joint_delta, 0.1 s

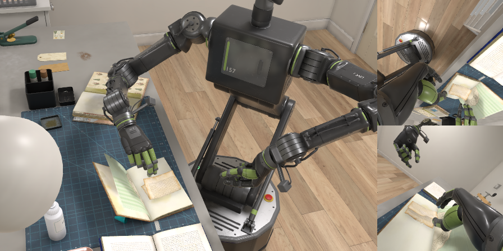R joints 40 40 -34 99 83 -55 -25, 531 -111 91, 17 39 -90, 52 75 42, 32, tips 15 23 125, 24 70 126, 6 71 125, -10 40 66, -21 39 59. L joints 117 49 -130 107 132 -43 150, 474 115 123, 31 -88 -35, 34 -24 91, 14, tips 15 -27 124, 15 -67 125, 7 -43 74, -10 -40 66, -22 -39 59. Torso joints 302. Camera 1280 329 1024, -69 -30 -65, -46 89 8

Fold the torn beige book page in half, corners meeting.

R496494497492497505491499t500500500i500499500m500500500r500500500l500500500 L500500500500500500500499t500501500i500500500m500500500l500500500
